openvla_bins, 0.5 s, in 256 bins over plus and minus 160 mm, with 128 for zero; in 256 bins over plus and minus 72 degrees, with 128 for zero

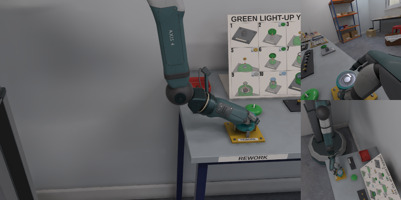R 286 51 965, 60 21 77, 68 38 -63, 34, tips 15 13 124, 15 80 125, 6 45 63. Camera 627, -2 -85 -53

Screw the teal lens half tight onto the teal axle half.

130 127 129 90 88 137 119 127 122 128 128 136 128 128 127 133
